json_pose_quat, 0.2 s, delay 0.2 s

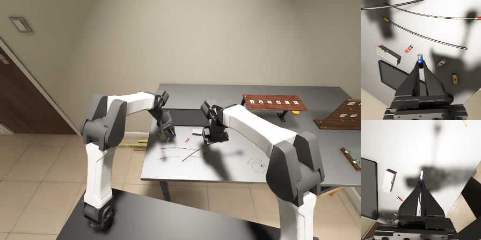R 453 -92 113, 16 -1 -99, -93 -33 -15, 4. L 463 142 73, 14 -39 -91, -44 80 -41, 9. Camera 30 16 704, 64 14 -75, 21 -98 0
{"right": {"position": [0.453, -0.092, 0.113], "rotation": [0.042, -0.811, 0.579, -0.069], "gripper": 0.004}, "left": {"position": [0.463, 0.142, 0.073], "rotation": [0.023, -0.239, 0.948, -0.210], "gripper": 0.009}}

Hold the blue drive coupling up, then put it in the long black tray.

{"right": {"position": [0.442, -0.075, 0.174], "rotation": [0.123, -0.837, 0.529, -0.058], "gripper": 0.002}, "left": {"position": [0.449, 0.149, 0.128], "rotation": [0.006, -0.165, 0.937, -0.307], "gripper": 0.006}}
